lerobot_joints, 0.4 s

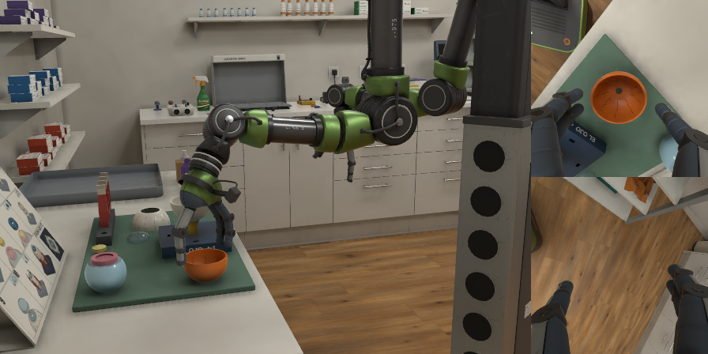R joints 0 7 88 0 -110 0, 538 -222 59, 42 0 -91, 91 0 42, 126, tips 0 -75 146, 12 74 147, -12 74 147. L joints 61 -9 106 -25 -65 -139, 228 574 77, 0 0 -100, -14 99 0, 100, tips 0 59 145, 12 -57 147, -12 -57 147. Torso joints 789. Base. Camera -559 1181 448, 69 -68 -23, -71 -71 -2
{"right_j1.pos": 0.2, "right_j2.pos": 6.8, "right_j3.pos": 87.6, "right_j4.pos": 0.1, "right_j5.pos": -109.5, "right_j6.pos": -0.2, "right_grip.pos": 100, "right_thumb_x.pos": 0.0, "right_thumb_y.pos": -74.9, "right_thumb_z.pos": 145.6, "right_index_x.pos": 11.5, "right_index_y.pos": 73.7, "right_index_z.pos": 146.7, "right_middle_x.pos": -11.5, "right_middle_y.pos": 73.7, "right_middle_z.pos": 146.7, "left_j1.pos": 61.0, "left_j2.pos": -9.2, "left_j3.pos": 106.4, "left_j4.pos": -25.1, "left_j5.pos": -65.3, "left_j6.pos": -139.0, "left_grip.pos": 79, "left_thumb_x.pos": 0.0, "left_thumb_y.pos": 59.2, "left_thumb_z.pos": 145.3, "left_index_x.pos": 11.5, "left_index_y.pos": -57.5, "left_index_z.pos": 146.7, "left_middle_x.pos": -11.5, "left_middle_y.pos": -57.5, "left_middle_z.pos": 146.5, "t1.pos": 788.9, "forward.pos": 0.0, "left.pos": 0.0, "turn_left.pos": 0.0}

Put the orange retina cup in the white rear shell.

{"right_j1.pos": 0.2, "right_j2.pos": 6.8, "right_j3.pos": 87.6, "right_j4.pos": 0.1, "right_j5.pos": -109.5, "right_j6.pos": -0.2, "right_grip.pos": 100, "right_thumb_x.pos": 0.0, "right_thumb_y.pos": -74.8, "right_thumb_z.pos": 145.6, "right_index_x.pos": 11.5, "right_index_y.pos": 73.6, "right_index_z.pos": 146.8, "right_middle_x.pos": -11.5, "right_middle_y.pos": 73.6, "right_middle_z.pos": 146.8, "left_j1.pos": 61.2, "left_j2.pos": -9.3, "left_j3.pos": 104.3, "left_j4.pos": -25.5, "left_j5.pos": -63.3, "left_j6.pos": -138.1, "left_grip.pos": 79, "left_thumb_x.pos": 0.0, "left_thumb_y.pos": 58.6, "left_thumb_z.pos": 145.2, "left_index_x.pos": 11.5, "left_index_y.pos": -57.9, "left_index_z.pos": 146.6, "left_middle_x.pos": -11.5, "left_middle_y.pos": -57.9, "left_middle_z.pos": 146.5, "t1.pos": 788.9, "forward.pos": 0.1, "left.pos": 0.0, "turn_left.pos": 0.0}
